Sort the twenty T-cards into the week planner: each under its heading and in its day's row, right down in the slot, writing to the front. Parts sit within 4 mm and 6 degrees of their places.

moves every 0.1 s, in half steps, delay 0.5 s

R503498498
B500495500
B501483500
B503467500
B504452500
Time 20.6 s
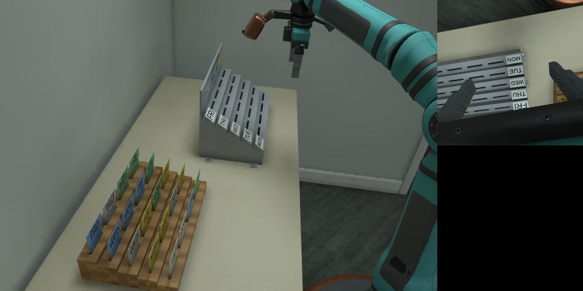C535 R560613516500600500490500400110

R499500503 B505444500
B505442500
B504448499
B503459499
B502475500
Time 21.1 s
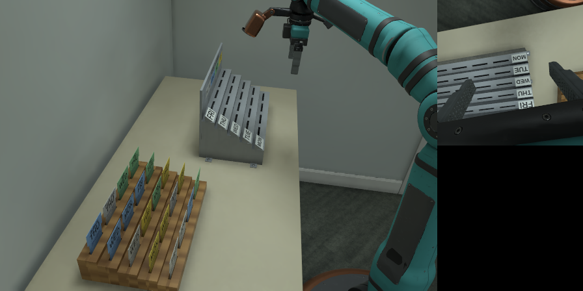C535 R560613524500600500490500400110

hold
hold
hold
hold
hold
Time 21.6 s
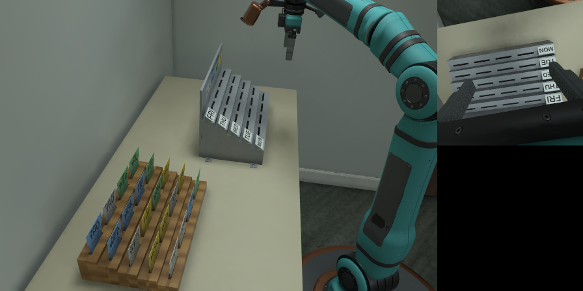C535 R561613551500600500490500400110

hold
hold
R490506480500490500460
R474518464498480501460
R456532440498468504460
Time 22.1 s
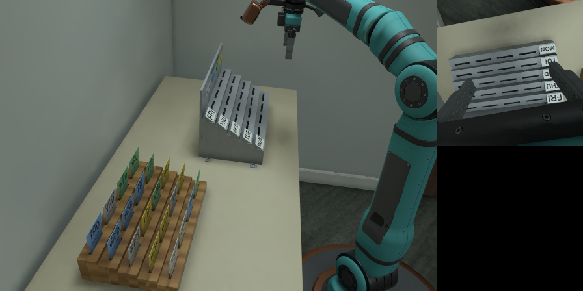C535 R560613551500600500490500400110

R445540426498460504460
R433548412498454504460
R426552405498452504477
R422556398496452505500
R419558395496452505500
R418560393496452505500
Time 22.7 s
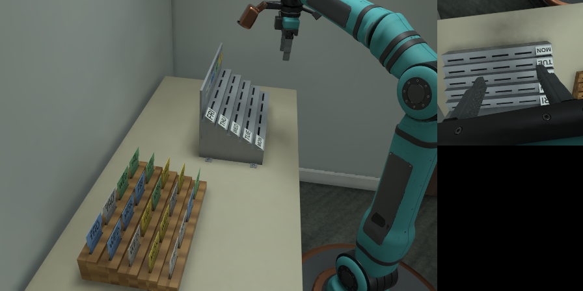C535 R558615548500600499497499400075

R416560393496452505500
R417560392496452505500
R418560393496452505500
R418562393496452505500
R418564396496452505500
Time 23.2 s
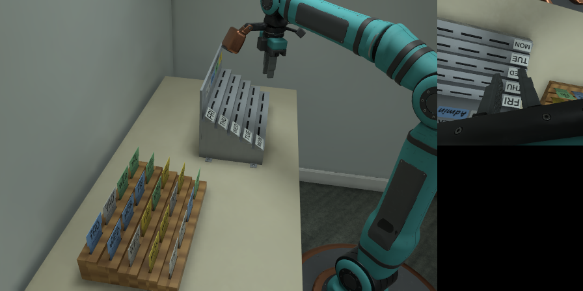C535 R542627528498600497532498405024

R417564394496452505500
R417564394494452506500
R419566395494452506500
R421568397494452506500
R420570399496452505500
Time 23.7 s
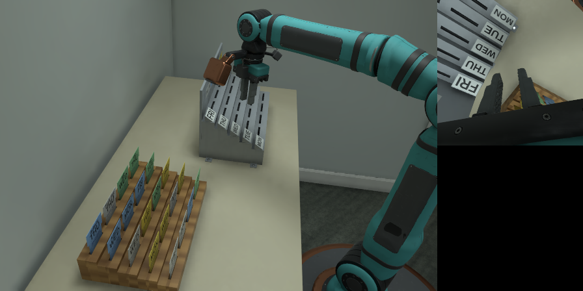C535 R524640507497600494562497422024

R422570403496452505500
R428568408496452505500
R436564417496454505500
R446558432496464505500
R459550448497474502500
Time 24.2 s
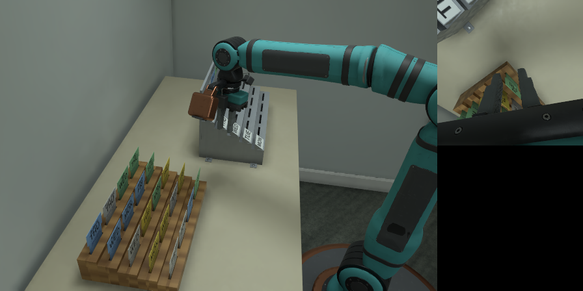C535 R507654486497600491585498448024

R475532469
hold
hold
hold
R502498499
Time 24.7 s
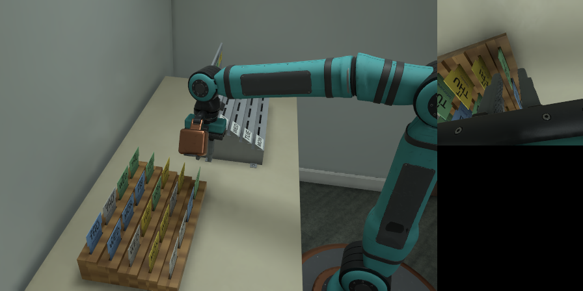C535 R493668468498599488598499478024

hold
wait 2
R503496498
hold
hold
R497514499
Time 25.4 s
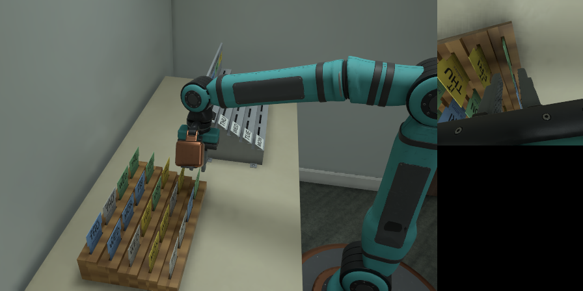C535 R489673464498599487599500484024

R494532502
R494542502
R498540501
R502524499
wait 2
R502498499500500500490
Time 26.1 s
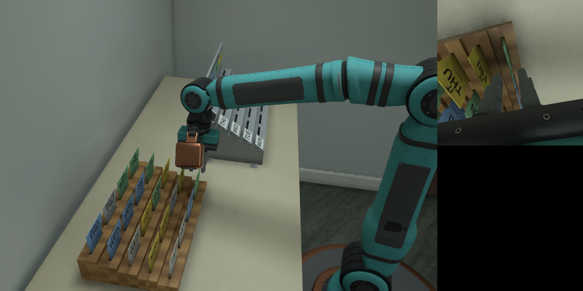C535 R489674464498599487599500484024

hold
hold
hold
R502498499501500502486
hold
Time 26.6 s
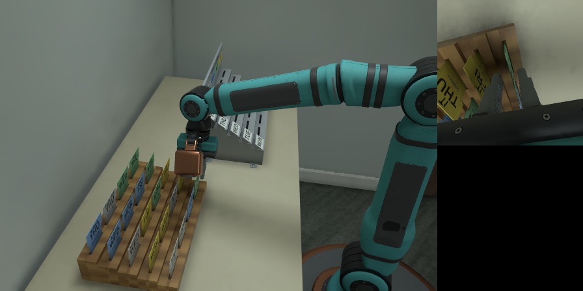C535 R489680464498599487599500484024

hold
hold
R502478499
R502454499
R503426505
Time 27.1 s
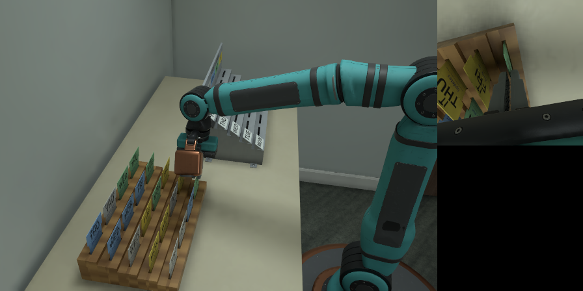C535 R489680464498599487599500484001

R505408516
R510394537
R514388555
R519386573
R522388586
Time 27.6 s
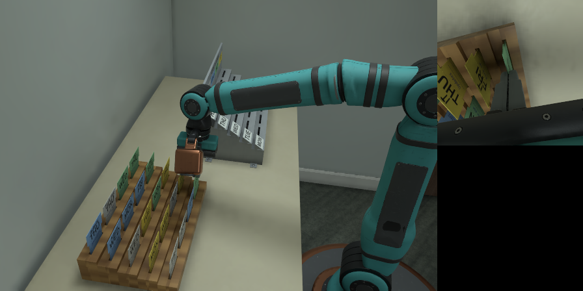C535 R489678464498599487599500484000

R525392596
R526398605
R527406611
R526416617
R527430621
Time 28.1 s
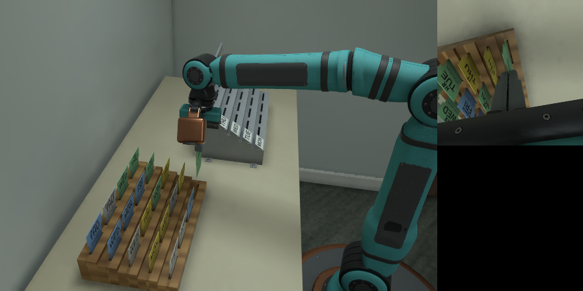C535 R490659470497599487599500484000

R527444626
R528460627
R528472630501500502500
R527484633
R526494636
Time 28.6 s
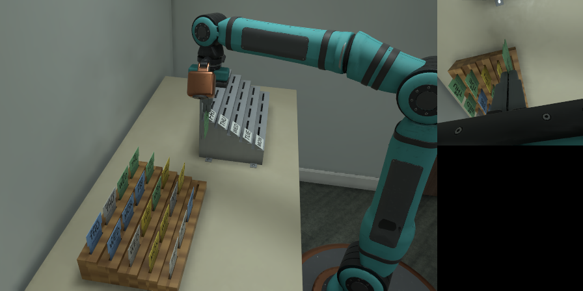C535 R495637493497599487599501484000

R529502639
R527506640
R526508643
R525508644
R522510643
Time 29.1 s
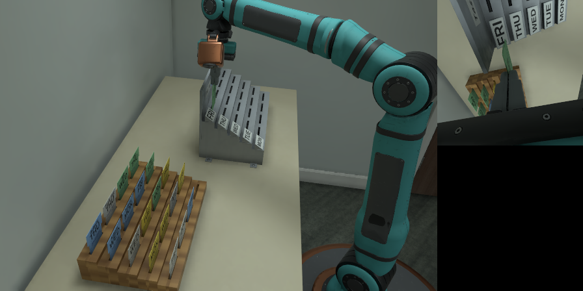C535 R501628520497599486599501484000

R519512643
R515514640
R509518635
R502522623
R497530609
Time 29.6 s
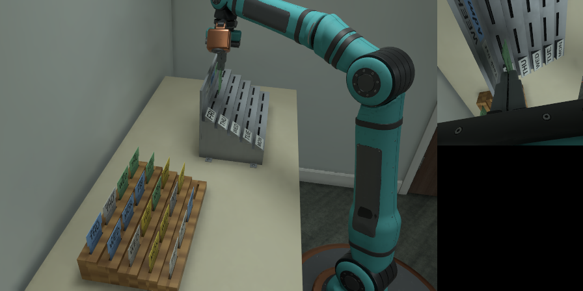C535 R506630549496599486599501484000

R490534588
R491538566
R492526539
R497514517
hold
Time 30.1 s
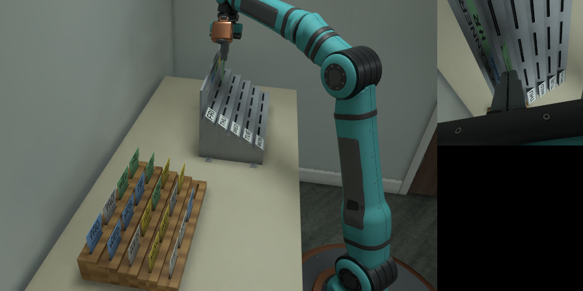C535 R508633578497599487599501484000

hold
hold
hold
hold
hold
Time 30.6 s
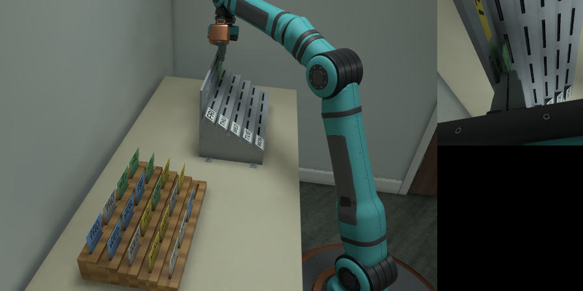C535 R506640591497599487599501484000

hold
R504504495
R506514494
R506524494
R504530495
R503536498
R502542499
R502546499
R501546497
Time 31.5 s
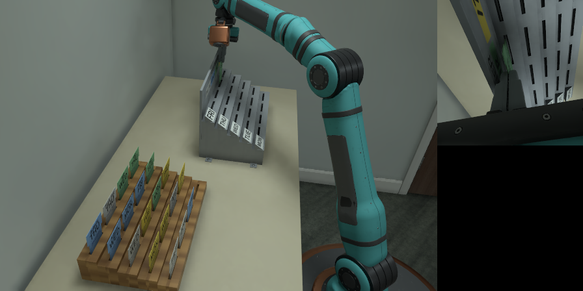C535 R507641591497599487599501484000

R501536497
R501526497
hold
hold
hold
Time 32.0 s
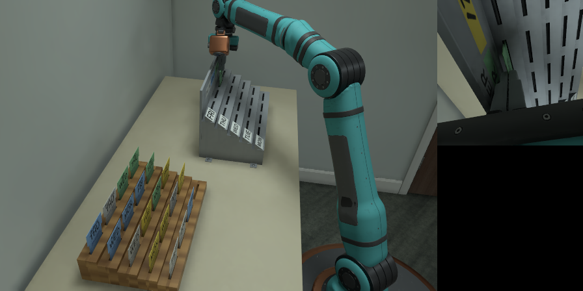C535 R507649591497599487599501484000

hold
R503498498501500502510
R503498498501500502507
hold
hold
hold
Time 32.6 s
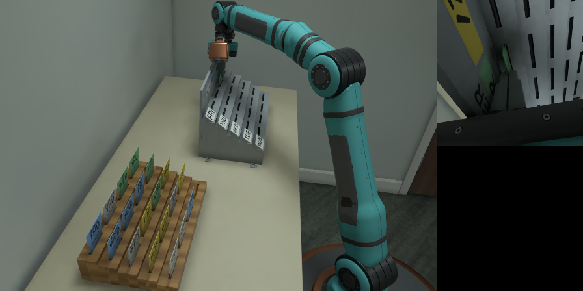C535 R507655591497599487599501484000

R501496497
hold
hold
R518478488
R534460475
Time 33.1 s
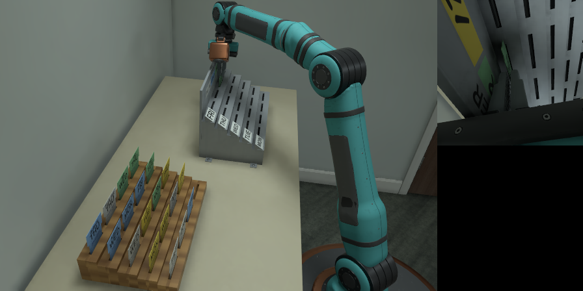C535 R507655591496599487599502484004

R546446458500500500500
R546446446
R538452434
R530460425
R521466415
R514474407
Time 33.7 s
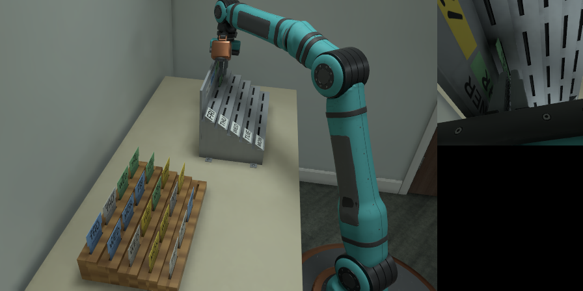C535 R510652589496599487599502484004

R505480401
R499484396
R493488390
R488492383
R483498379
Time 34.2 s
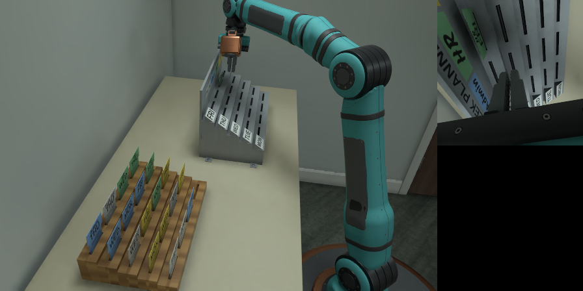C535 R516644575496599488599502484004

R481502376499500498500
R477506374
R473508372
R471512368
R471514368
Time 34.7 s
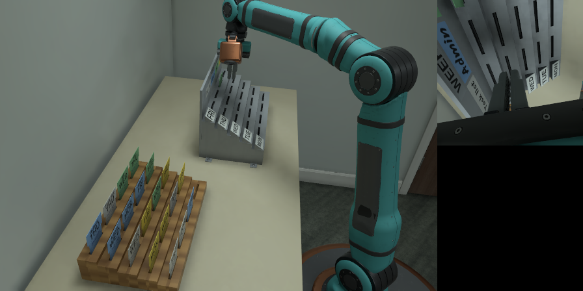C535 R515641553496599488599502484004

R469518368
R469520368
R467524369
R467524369
R465526370
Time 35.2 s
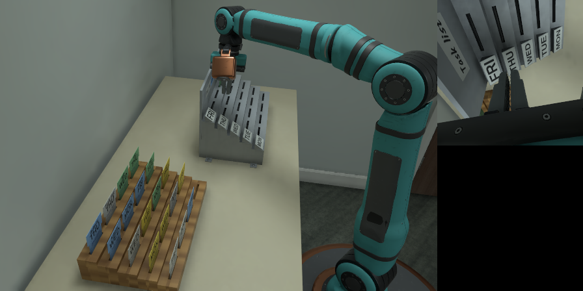C535 R509644527497599488599501484004

R465528370
R467532373
R467532376
R469534379
R468536382497498499520
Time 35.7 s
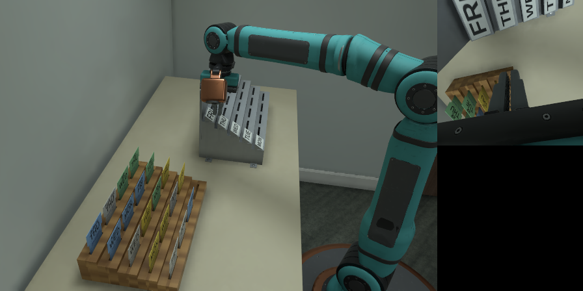C535 R503648503497599488599501484004

R470536388
R471536393
R472536399
R475538407
R478538414
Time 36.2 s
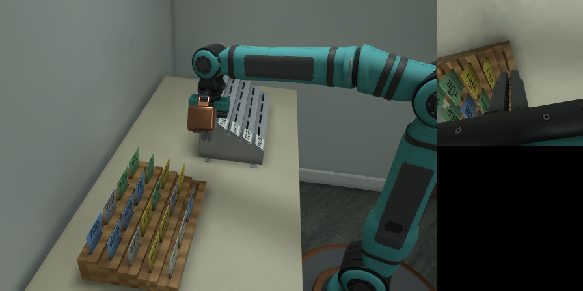C535 R495656475498599488599500484006

R480536425
R483536434500500500500
R486534445
R489530457
R492526469
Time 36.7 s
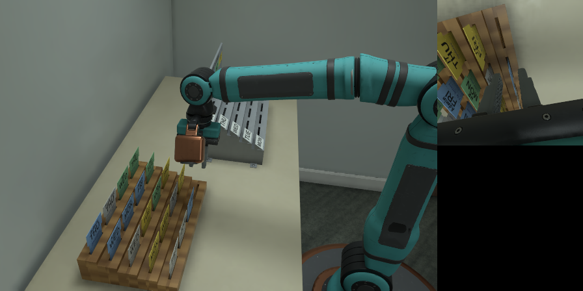C535 R490663456498599487599500485024

R496516483
R499508491
hold
hold
hold
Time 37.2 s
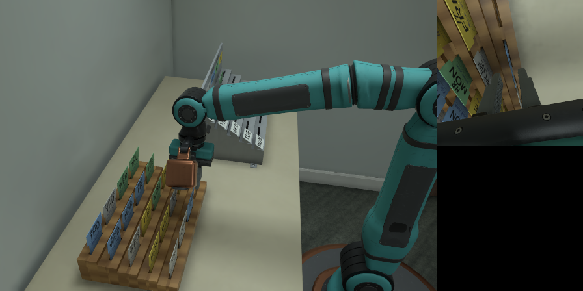C535 R486671442498599487599500485024

hold
hold
R501498502
hold
hold
R503498501
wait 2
R500520500
R498542501
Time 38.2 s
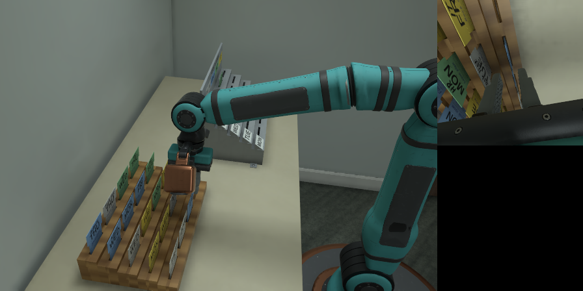C535 R485673440498599487599500485024

R498554501
R501548502
R503530501
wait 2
R502500499500500500490
hold
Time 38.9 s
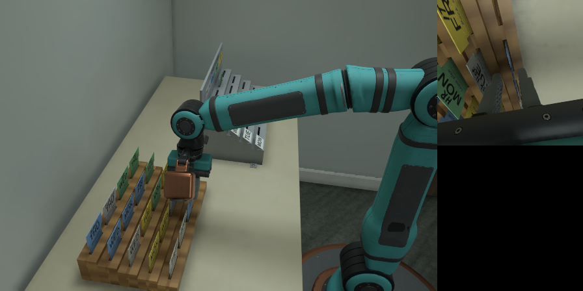C535 R485680441499599487599499485024

hold
hold
R503498501500500500486
hold
hold
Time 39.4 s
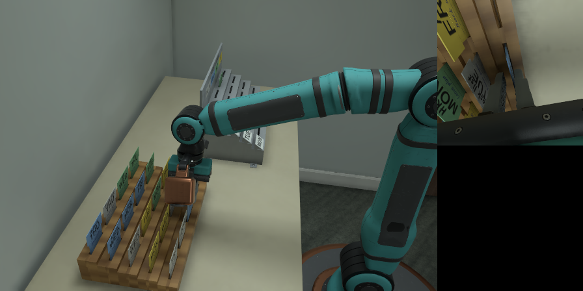C535 R485683441498599487599500485014

hold
R502478499
R502456499
R504430507
R509416518
R519406540
R528400561
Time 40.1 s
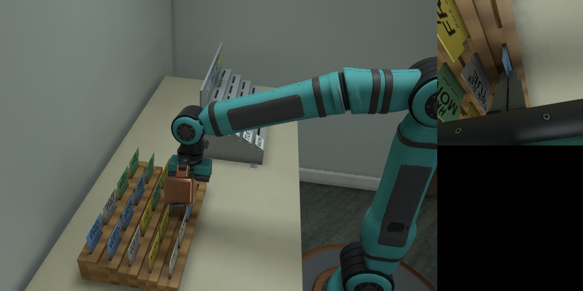C535 R485683441498599487599499485000

R537400583
R542402597
R547410608
R550418613
R552426619
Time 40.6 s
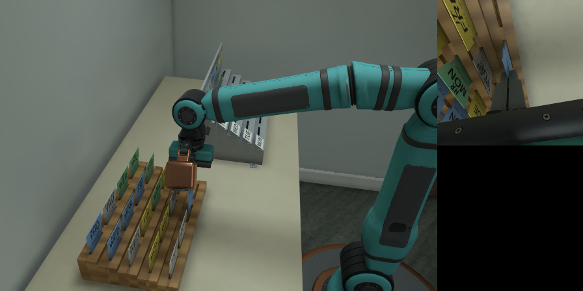C535 R486670443498599487599500485000

R554432623
R556442626
R557450628
R558460629
R559470631
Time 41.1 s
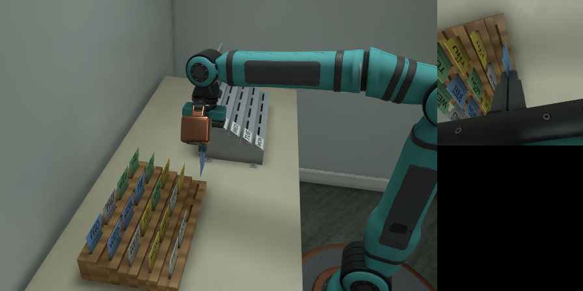C535 R493653460498599487599500485000

R562482631
R562494631
R565504632
R566514631
R568524630
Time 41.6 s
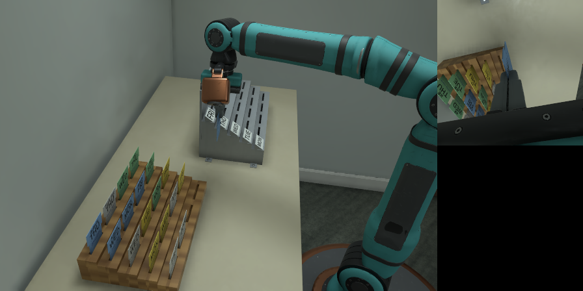C535 R504640486498599486599500485000

R567530628
R566540627
R562546624
R558552622
R552556616
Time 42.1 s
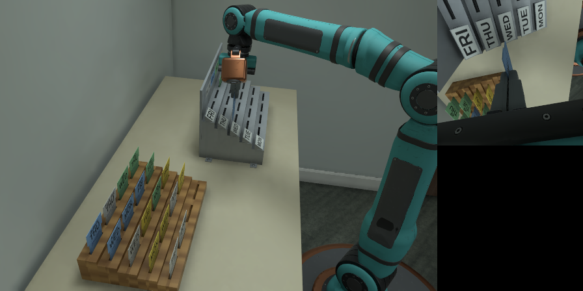C535 R516638513498599486599500485000

R541560607
R530560597
R516556580
R504548562
R501530538
